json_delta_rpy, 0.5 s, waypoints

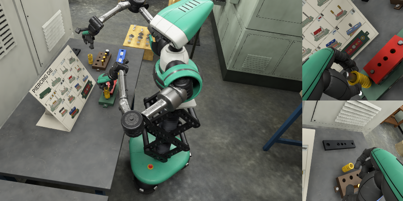R 501 -278 1093, -1 -1 -100, 50 -87 0, 23, tips 17 21 106, 17 73 107, 6 44 74, -10 40 66, -21 39 59. L 396 -18 972, -3 0 -100, -87 49 3, 24, tips 15 -26 124, 24 -64 125, 7 -65 126, -10 -43 56, -22 -41 51. Base. Camera 368 946 1849, -18 -69 -70, -98 14 11

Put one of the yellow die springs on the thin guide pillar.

{"right": {"position": {"x": -0.1, "y": -0.1, "z": 0.3}, "thumb": {"thumb_x": 0.0, "thumb_y": 0.1, "thumb_z": 0.0}, "index": {"index_x": 0.0, "index_y": -0.6, "index_z": -0.1}, "middle": {"middle_x": 0.0, "middle_y": 0.1, "middle_z": -0.4}, "ring": {"ring_x": -0.1, "ring_y": 0.2, "ring_z": -0.9}, "little": {"little_x": 0.4, "little_y": -0.1, "little_z": 0.0}}, "left": {"position": {"x": -0.3, "y": -0.3, "z": -13.0}, "rotation": {"roll": -0.1, "pitch": -0.1, "yaw": 0.0}, "grip": 0.09, "thumb": {"thumb_x": 1.6, "thumb_y": -21.9, "thumb_z": -6.9}, "index": {"index_x": -1.9, "index_y": 11.5, "index_z": -3.8}, "middle": {"middle_x": -0.4, "middle_y": 11.6, "middle_z": -4.5}, "ring": {"ring_x": -0.3, "ring_y": 0.5, "ring_z": 0.1}, "little": {"little_x": 0.7, "little_y": 0.6, "little_z": 0.5}}, "base": {"forward": 0.1, "left": 0.1, "turn_left": 0.0}}
